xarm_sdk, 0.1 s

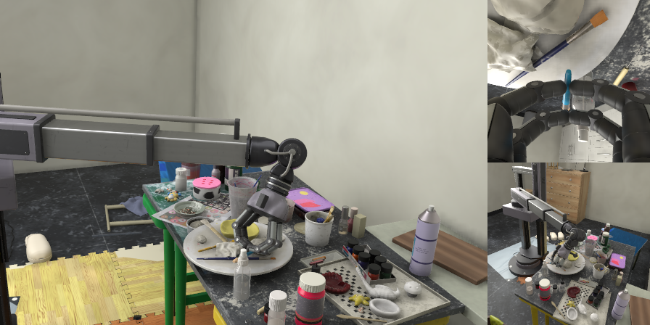R 514 699 83, 21 -48 -85, 85 52 -8, 2, tips 18 -9 131, 18 8 131, -18 6 131, -18 -6 131. Camera 1554 209 731, -86 38 -35, 39 92 5
arm.set_servo_cartesian([513.9, 699.5, 83.3, -174.3, 31.0, 124.2])
arm.set_gripper_position(10)
arm.move_thumb(18.4, -9.2, 130.8)
arm.move_index(18.4, 8.3, 131.0)
arm.move_middle(-18.4, 6.4, 130.8)
arm.move_ring(-18.4, -6.2, 130.8)

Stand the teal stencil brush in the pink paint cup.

arm.set_servo_cartesian([513.8, 699.4, 112.7, -174.2, 31.6, 124.3])
arm.set_gripper_position(0)
arm.move_thumb(18.4, -6.8, 129.6)
arm.move_index(18.4, 3.5, 128.8)
arm.move_middle(-18.4, 3.2, 129.3)
arm.move_ring(-18.4, -3.0, 129.3)
